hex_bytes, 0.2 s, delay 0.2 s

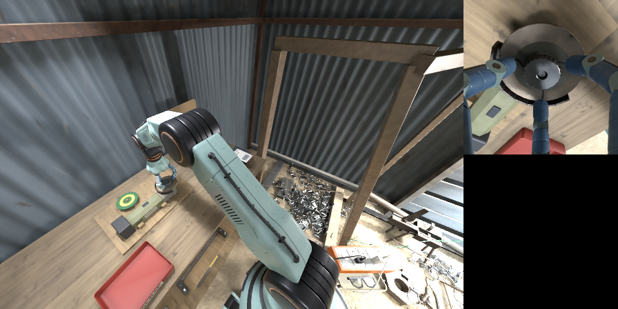R -325 597 474, 0 100 -1, 91 0 -42, 55, tips 0 -36 147, 31 18 147, -31 18 147. Base. Camera 720, 0 67 74, 100 0 0

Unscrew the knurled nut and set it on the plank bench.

8028068068008008009B6800800800800800800800800800800800800
